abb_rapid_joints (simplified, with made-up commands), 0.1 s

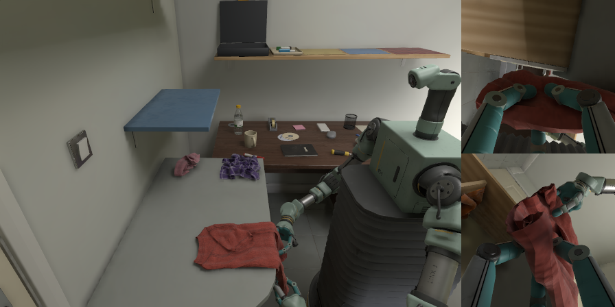R joints 14 21 -41 79 -69 43 45, 464 27 655, 35 93 -9, -31 21 93, 11, tips 0 -18 147, 10 5 146, -10 5 146. L joints 31 45 -73 67 -17 61 -115, 473 164 651, 34 -94 -8, 61 16 77, 13, tips 0 19 146, 11 -5 146, -11 -6 146. Torso joints 269. Base. Camera 600 808 1543, 6 -88 -48, -100 -5 -2
T_ROB_R: MoveAbsJ [14.4,20.7,-40.6,79.1,-68.5,43.0,44.8], v10, fine, tool0;
T_ROB_R: g_MoveTo 10.9;
T_ROB_R: Set_thumb [0.0,-17.6,146.6];
T_ROB_R: Set_index [10.1,5.4,146.3];
T_ROB_R: Set_middle [-10.0,5.3,146.3];
T_ROB_L: MoveAbsJ [31.1,44.6,-72.7,66.5,-17.1,61.1,-114.9], v10, fine, tool0;
T_ROB_L: g_MoveTo 12.5;
T_ROB_L: Set_thumb [0.0,18.6,146.5];
T_ROB_L: Set_index [10.5,-5.5,145.9];
T_ROB_L: Set_middle [-10.9,-5.8,146.5];
Set_torso [268.9];
Set_base [0.0,0.0,0.0];

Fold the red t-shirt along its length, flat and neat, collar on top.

T_ROB_R: MoveAbsJ [14.4,20.5,-40.4,78.5,-68.4,43.4,44.2], v30, fine, tool0;
T_ROB_R: g_MoveTo 10.1;
T_ROB_R: Set_thumb [0.0,-16.6,146.6];
T_ROB_R: Set_index [9.6,5.4,146.1];
T_ROB_R: Set_middle [-9.4,5.3,146.2];
T_ROB_L: MoveAbsJ [31.0,44.1,-72.7,65.5,-17.3,61.7,-115.3], v40, fine, tool0;
T_ROB_L: g_MoveTo 12.3;
T_ROB_L: Set_thumb [0.0,18.5,146.7];
T_ROB_L: Set_index [10.4,-6.2,146.6];
T_ROB_L: Set_middle [-10.1,-6.0,146.6];
